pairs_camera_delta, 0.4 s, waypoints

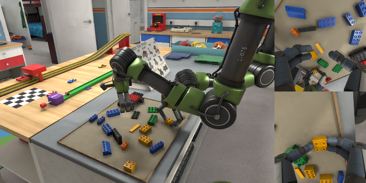R 149 145 926, 3 91 41, 71 27 -65, 28, tips 0 -23 129, 12 22 131, -12 22 131. L -60 73 846, 3 92 40, -27 -38 89, 40, tips 0 29 129, 12 -28 131, -12 -28 131. Base. Camera 533, -3 -91 -41

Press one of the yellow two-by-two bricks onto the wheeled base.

R: position x=-12 y=-30 z=-4 rotation rx=+0.0 ry=-0.5 rz=-0.3 grip=-15 thumb thumb_x=+0 thumb_y=+4 thumb_z=-2 index index_x=+0 index_y=-3 index_z=-1 middle middle_x=+0 middle_y=-2 middle_z=-1 | L: position x=+0 y=+0 z=+0 grip=+1 thumb thumb_x=+0 thumb_y=+0 thumb_z=+0 index index_x=+0 index_y=+0 index_z=+0 middle middle_x=+0 middle_y=+0 middle_z=+0 | base forward=+0 left=+0 turn_left=+0.0
